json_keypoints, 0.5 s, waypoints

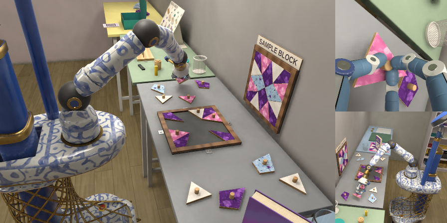R 590 387 72, 28 67 -69, 93 -3 36, 9, tips 0 -15 146, 7 4 143, -11 8 146. Base. Camera 166 -861 685, 23 81 -55, 97 -26 2
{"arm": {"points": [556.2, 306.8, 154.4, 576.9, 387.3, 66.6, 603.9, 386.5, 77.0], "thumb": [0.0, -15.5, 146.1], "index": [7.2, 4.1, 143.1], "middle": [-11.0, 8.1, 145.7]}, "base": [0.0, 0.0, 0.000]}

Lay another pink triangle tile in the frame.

{"arm": {"points": [514.5, 262.0, 175.9, 563.9, 329.4, 89.3, 581.4, 322.9, 96.5], "thumb": [0.0, -11.0, 144.2], "index": [7.5, 4.0, 143.4], "middle": [-7.2, 3.1, 143.0]}}
